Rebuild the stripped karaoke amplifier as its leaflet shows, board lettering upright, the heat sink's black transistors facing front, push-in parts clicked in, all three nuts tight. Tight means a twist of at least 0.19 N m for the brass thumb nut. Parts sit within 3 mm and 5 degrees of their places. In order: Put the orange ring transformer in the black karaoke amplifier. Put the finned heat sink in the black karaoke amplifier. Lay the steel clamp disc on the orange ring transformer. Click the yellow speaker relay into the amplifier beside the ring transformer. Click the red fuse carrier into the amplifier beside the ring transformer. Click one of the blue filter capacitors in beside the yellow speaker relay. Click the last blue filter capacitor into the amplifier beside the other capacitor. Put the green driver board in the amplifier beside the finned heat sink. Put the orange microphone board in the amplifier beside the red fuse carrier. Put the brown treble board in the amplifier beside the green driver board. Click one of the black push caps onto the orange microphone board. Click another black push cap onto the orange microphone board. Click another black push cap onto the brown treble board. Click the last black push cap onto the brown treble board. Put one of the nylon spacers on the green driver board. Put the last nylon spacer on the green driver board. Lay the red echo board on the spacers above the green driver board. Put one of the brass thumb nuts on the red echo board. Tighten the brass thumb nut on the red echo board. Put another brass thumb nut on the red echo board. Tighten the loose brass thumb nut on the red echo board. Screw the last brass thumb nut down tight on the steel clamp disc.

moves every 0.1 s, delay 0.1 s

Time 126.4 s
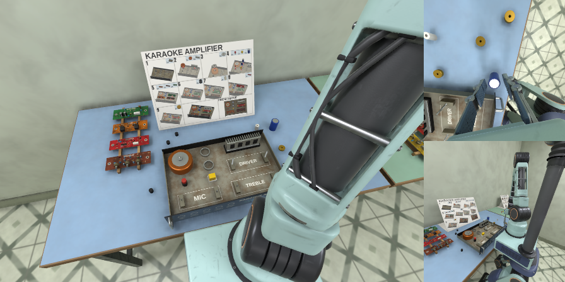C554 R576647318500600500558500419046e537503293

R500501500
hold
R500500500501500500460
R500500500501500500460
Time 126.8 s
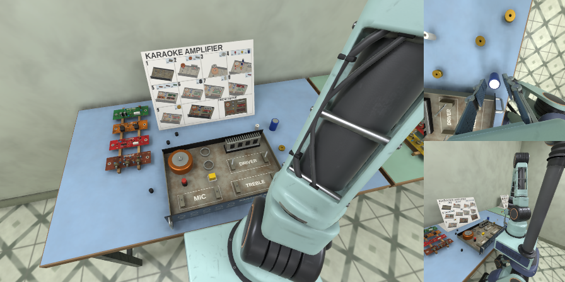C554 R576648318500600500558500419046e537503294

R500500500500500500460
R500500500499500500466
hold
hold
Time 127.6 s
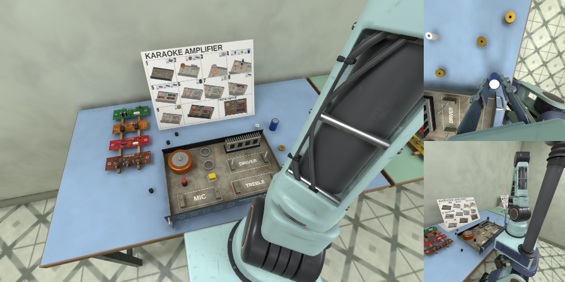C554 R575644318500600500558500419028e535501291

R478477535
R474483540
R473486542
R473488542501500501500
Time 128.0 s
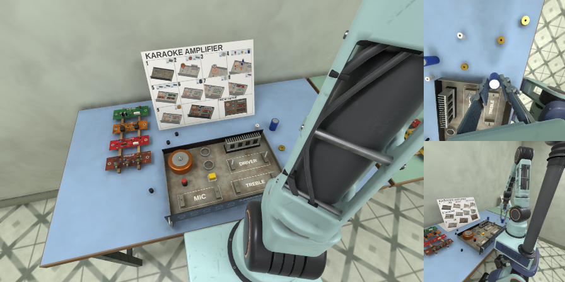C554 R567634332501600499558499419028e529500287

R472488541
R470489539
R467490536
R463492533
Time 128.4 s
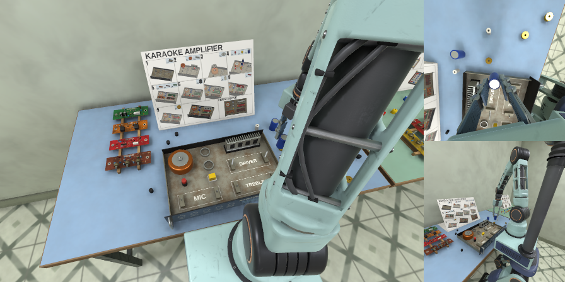C554 R555629350500600500558500419028e525501292

R458493528
R455495520
R452497510
R450499501
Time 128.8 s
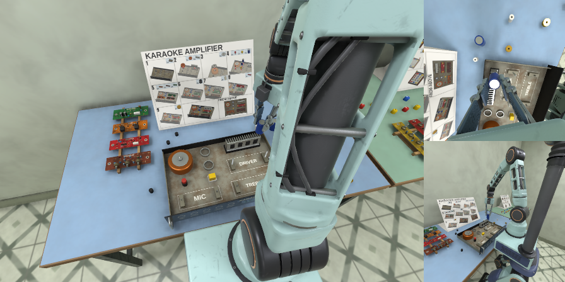C554 R537626363500600500558499419028e520502295

R451502493
R452505487
R455508480
R460509473
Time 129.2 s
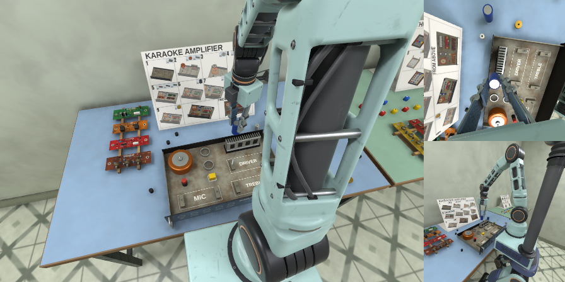C554 R515627361500600500558500419028e516501293

R464511467
R470513462
R476515462
R482518468
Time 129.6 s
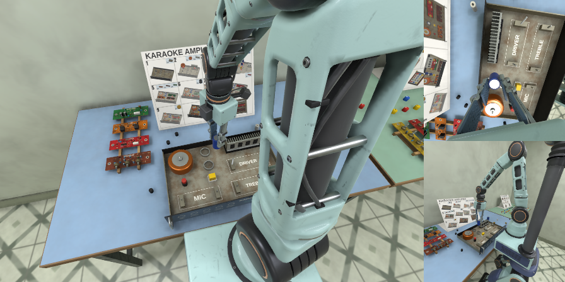C554 R499632347500600501558500419028e514500286

R488519478
R495516489
R499510496
R500504500
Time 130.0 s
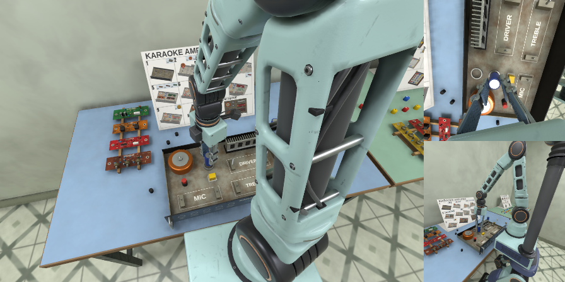C554 R494639337500600500558500419028e511500286

hold
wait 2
R500500500
R500502500
R500503500
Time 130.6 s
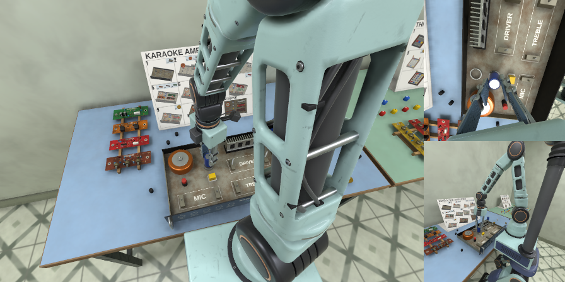C554 R493640337500600500558500419028e511500287

R500503500
R500503500
R500503500
R500504500
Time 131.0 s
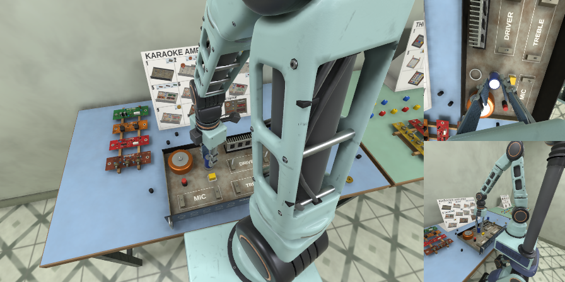C554 R493642337500600500558500419028e510501289

R500505500
R500506500
R500505500
R500505500
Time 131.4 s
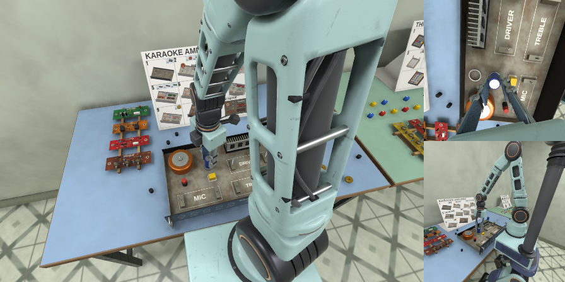C554 R493644337500600500558500419028e509501291

R500506500
R500508500
R500510500
hold
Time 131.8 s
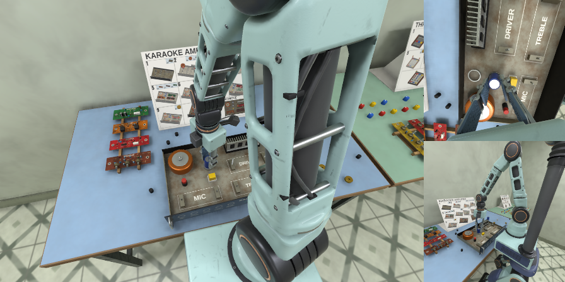C554 R493645338500600500558500419028e508502292

R500500501
hold
hold
hold
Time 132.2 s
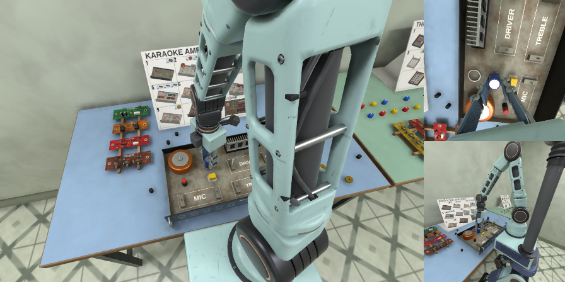C554 R493645337500600500558500419028e509502291

hold
hold
R500500500500500499510
R500500500500500499508
hold
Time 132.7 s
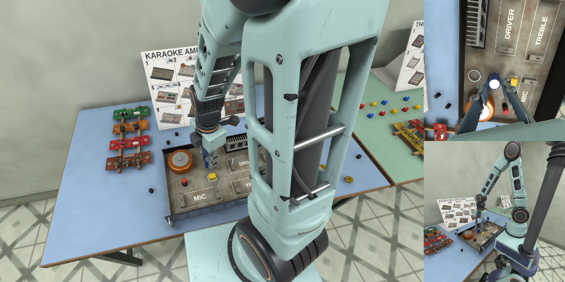C554 R493645337500600500558500419032e509502291

R500500500500500500500
R500498500
R501488501
R504476503500499500500
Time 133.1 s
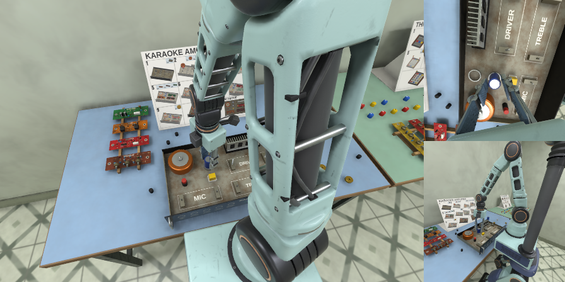C554 R493644337500600500558500419037e509502291

R515471510500498500500
R527474519500496500500
R537483524499495500500
R543492522499495500509
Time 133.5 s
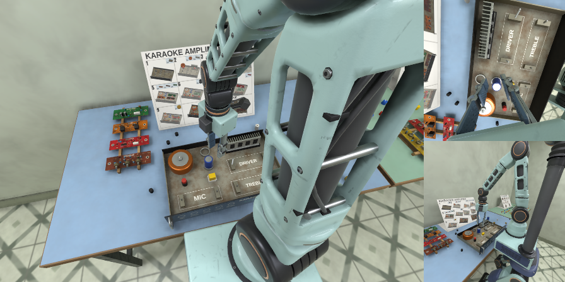C554 R502632343500600501562501421037e515499284

R548495517500495499500
R550495512500496499500
R550495506500496500500
R550497503501495500500
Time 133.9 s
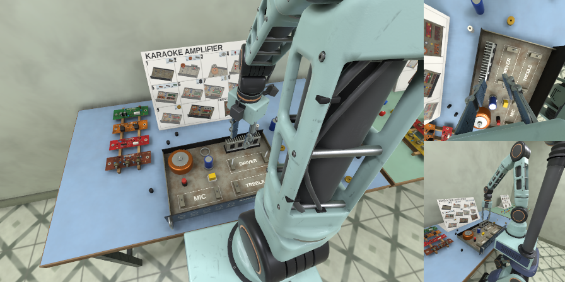C554 R523630350500600500567500426046e519499286

R548499506501495499500
R546502513500495499500
R538507526
R531511537500498499500
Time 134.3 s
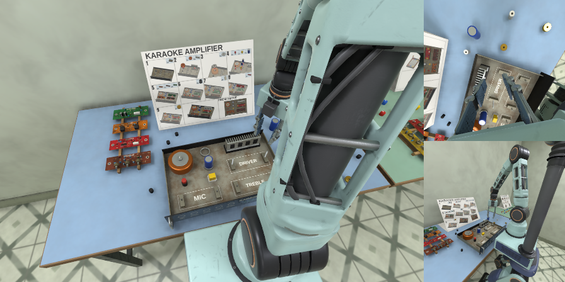C554 R544630353499600500572501431046e523500290

R525512543
R523512544
R521512542
R519511538
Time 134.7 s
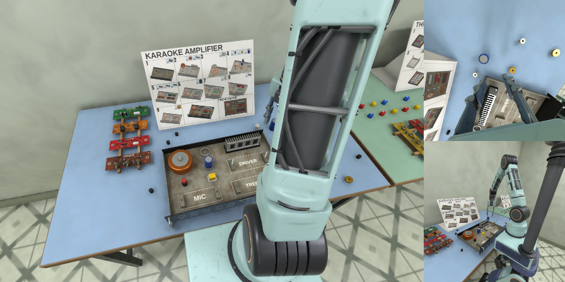C554 R555635371499600500573500432046e525508309

R514508529
R509505519
R504502510
hold
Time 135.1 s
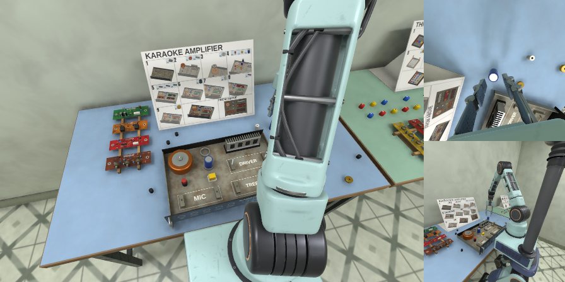C554 R561638382500600500573500432046e528515320

hold
hold
R500506500
R500511500
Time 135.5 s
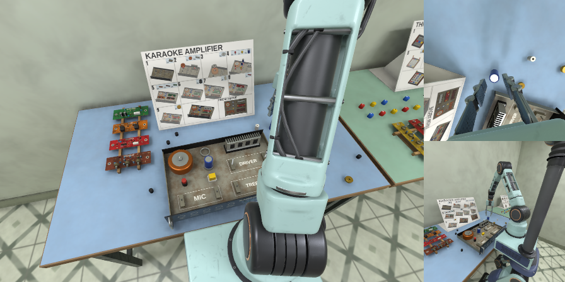C554 R561638383500600500573500432046e529516320

R500513500
R500513500
R500513500
R500513500
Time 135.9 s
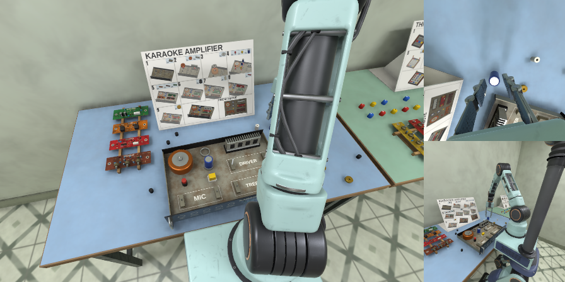C554 R561644383500600500573500432046e529518323

R500510500
R500506500
hold
hold
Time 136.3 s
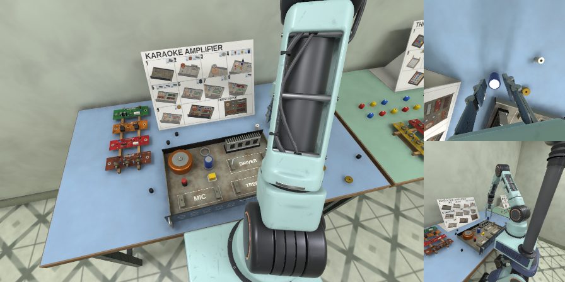C554 R561648383500600500573500432046e530519325

R500500500500500500460
R500500500500500499460
R500500500500500499460
R500500500500500500464
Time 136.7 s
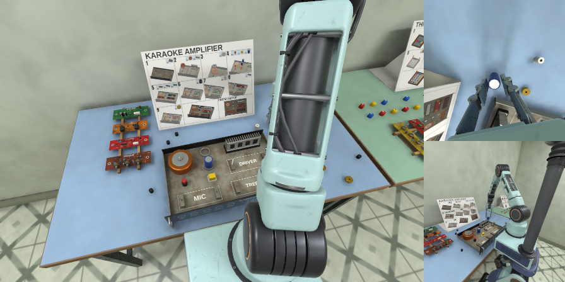C554 R561648383501600500573500432030e529519325

hold
hold
R499498500500499500500
R496487500500498500500
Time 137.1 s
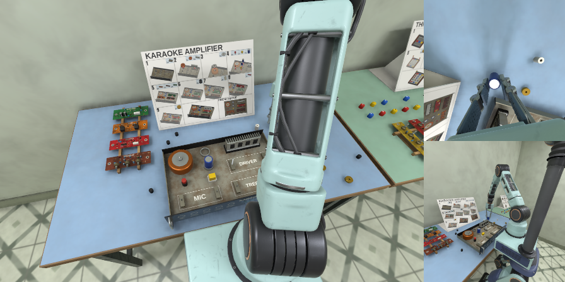C554 R561648383501600500573500432028e530519325

R489476499500497500500
R473472497500495500500
R458476495500492500500
R450483494499491500500
